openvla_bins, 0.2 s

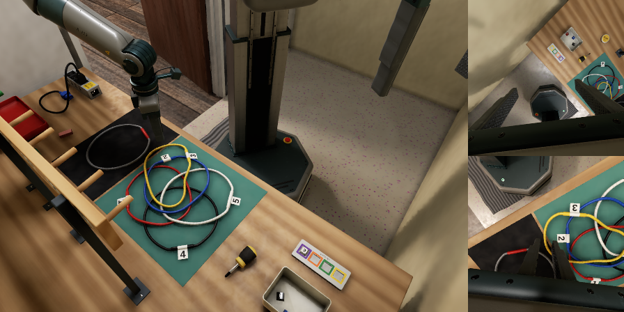R -232 -71 923, 1 64 76, 23 74 -63, 26. L 265 -111 411, 1 65 76, -96 22 -17, 128. Camera 724, -1 -65 -76

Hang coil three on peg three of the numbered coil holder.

129 136 138 127 118 116 52 128 128 128 128 128 128 255
